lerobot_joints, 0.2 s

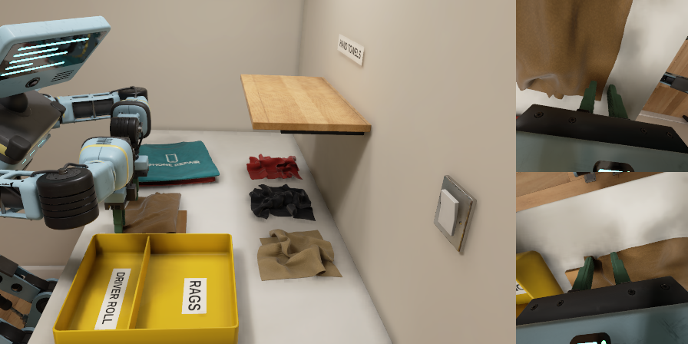R joints 135 31 -96 122 96 -84 90, 410 -92 22, 0 0 -100, -1 100 0, 31. L joints 127 29 -88 121 92 -92 2, 413 78 22, 2 1 -100, -100 1 -2, 21. Torso joints 275. Base. Camera 627 -1196 661, 12 91 -40, 99 -10 5
{"right_j1.pos": 134.7, "right_j2.pos": 31.1, "right_j3.pos": -96.4, "right_j4.pos": 122.1, "right_j5.pos": 96.5, "right_j6.pos": -84.4, "right_j7.pos": 89.9, "right_grip.pos": 29, "left_j1.pos": 127.0, "left_j2.pos": 28.5, "left_j3.pos": -88.3, "left_j4.pos": 120.7, "left_j5.pos": 91.8, "left_j6.pos": -91.9, "left_j7.pos": 1.9, "left_grip.pos": 19, "t1.pos": 274.6, "forward.pos": 0.0, "left.pos": 0.0, "turn_left.pos": 0.0}

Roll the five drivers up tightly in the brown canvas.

{"right_j1.pos": 134.4, "right_j2.pos": 31.5, "right_j3.pos": -96.7, "right_j4.pos": 122.2, "right_j5.pos": 95.9, "right_j6.pos": -84.2, "right_j7.pos": 90.1, "right_grip.pos": 29, "left_j1.pos": 126.6, "left_j2.pos": 28.4, "left_j3.pos": -88.7, "left_j4.pos": 120.5, "left_j5.pos": 91.2, "left_j6.pos": -91.6, "left_j7.pos": 2.0, "left_grip.pos": 19, "t1.pos": 274.6, "forward.pos": -0.1, "left.pos": 0.1, "turn_left.pos": 0.0}
